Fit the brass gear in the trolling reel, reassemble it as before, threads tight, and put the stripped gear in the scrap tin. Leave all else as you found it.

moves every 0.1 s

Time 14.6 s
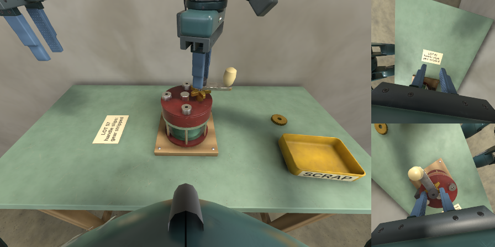C545 R510546320501600499455500411032e577489288 L433533325500600500500500600034e392492263 E500546

R500500500501559500500e494484487
R500500499500558500500
R500500500500558500500
R500500501501558500500e489484484
R500499500501558500500
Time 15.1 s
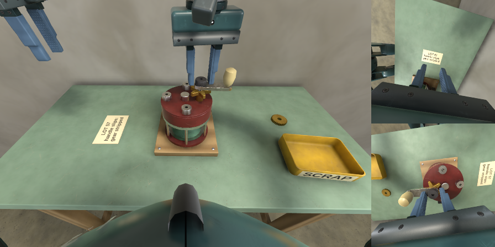C545 R510546320501600499400501501032e572481280 L433533325500600500500500600034e392492263 E500546

R500499499500559500500
R500500500500559500500e492492491
R500500501501558500500e498497497
R500500500501558500500e500499499
R500500500500558500500e499498498
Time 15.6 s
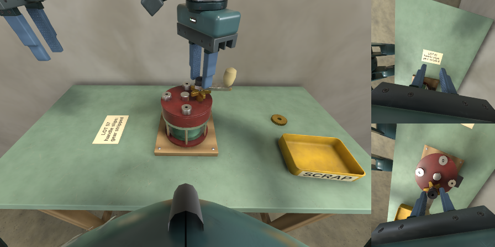C545 R510546320501600500457501590032e569477276 L433533325500600500500500600034e392492263 E500546

R500500500500554501500
R500500500500534500500
R500500499500512500500
R500500500
hold
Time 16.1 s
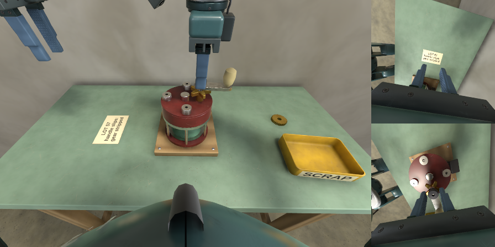C545 R510546320501600500508500600032e567475274 L433533325500600500500500600034e392492263 E500546

R500500500500495500468
R500500500500475500500
R500500500499453500500
R501500500500444500500
R501500501500442500500
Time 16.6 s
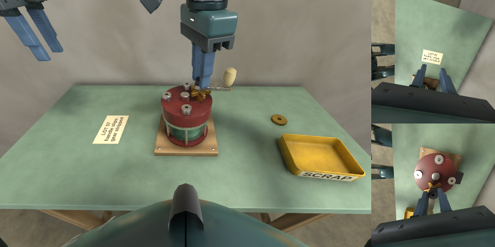C545 R510546320501600499451501587024e572479279 L433533325500600500500500600034e392492263 E500546

R501500501500442499500
R501501501500442500500
R501501501500442500500e508515512
R500501501500441500500
R500501501500441500500
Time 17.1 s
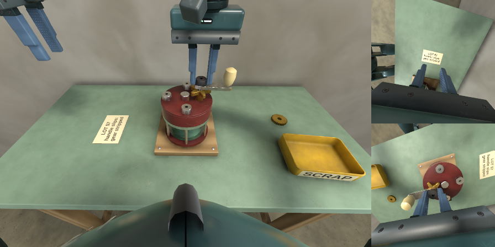C545 R510545320501600499400501506024e577488287 L433533325500600500500500600034e392492263 E500546

R500501501500442500500
R500501501500442500500e503514511
R500501501500441500500
R500501501500441500500
R499501501500442500500
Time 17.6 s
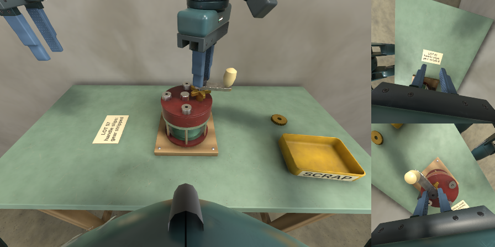C545 R510545320501600500461500408024e580497293 L433533325500600500500500600034e392492263 E500546

R499501501500442500500e500512508
R499501500500441500500
R499501500499441500500
R499501500499442499500
R499501500500442500500e499511506
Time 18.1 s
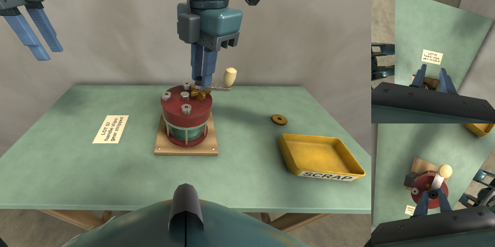C545 R510545320501600500565499424024e580504298 L433533325500600500500500600034e392492263 E500546

R499501500499441500500
R499501499499441500500e499507504
R500501499500442500500e500501501
R500501499500441500500e499499500
R500501499499441500500e500499499
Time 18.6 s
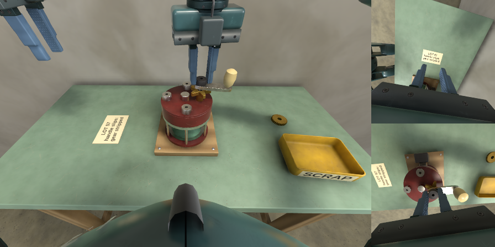C545 R510545320501600500597499525024e580507299 L433533325500600500500500600034e392492263 E500546

R500501499499442499500
R500501499500446499500
R500501499500466500500
R500501500500488500500
hold
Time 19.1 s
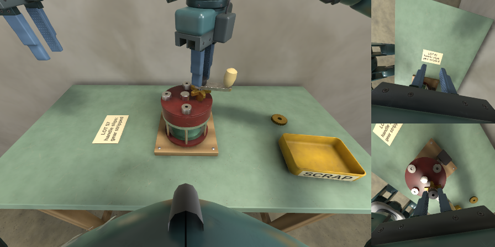C545 R510545320501600500554500584024e579510300 L433533325500600500500500600034e392492263 E500546

hold
R501501500500525500510e501491496
R501501500500550500508
R500500500500558500500
R500500500500558500500
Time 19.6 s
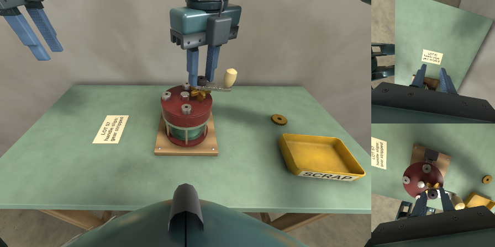C545 R510545320501600500592499540032e580506298 L433533325500600500500500600034e392492263 E500546

R500500500500559500500e500485492
R500500500500559500500
R500499500501558500500
R500500500501558500500e500486491
R500500500500558501500
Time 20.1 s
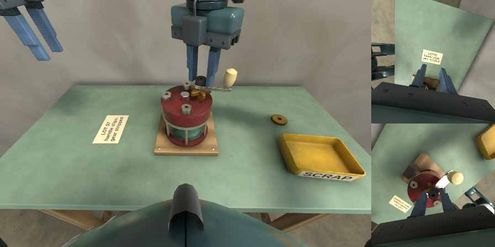C545 R510546320501600500576499435032e579498294 L433533325500600500500500600034e392492263 E500546

R500499500500558501500
R500499500500559500500e497484490
R500500500500559500500
R500500500501558500500
R500500500501558500500e494484487
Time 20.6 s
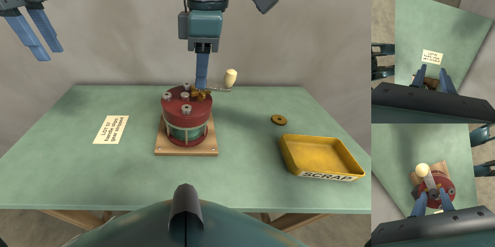C545 R510546320501600499486499401032e578491289 L433533325500600500500500600034e392492263 E500546

R499500500500558500500
R499500500500558500500
R500500500500559500500e491483486
R500499500501558500500
R500499500501558500500
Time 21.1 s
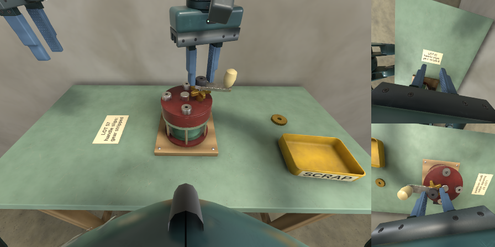C545 R510546320501600499405501469032e573482281 L433533325500600500500500600034e392492263 E500546

R500500500500558500500
R501500500500558500500
R500500500500558500500e493492491
R500500500500558500500e498498497
R500500500500559500500e500500499
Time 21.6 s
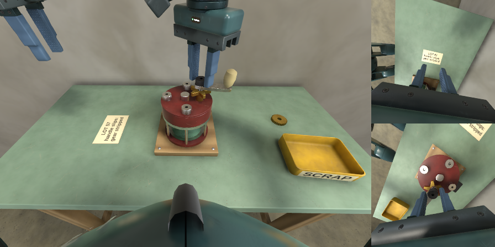C545 R510545320501600499438501578032e569477276 L433533325500600500500500600034e392492263 E500546

R500500500500559500500e500500500
R500500500500554500500
R500500500500533500500
R500500500500511500500
R500500500500502500500
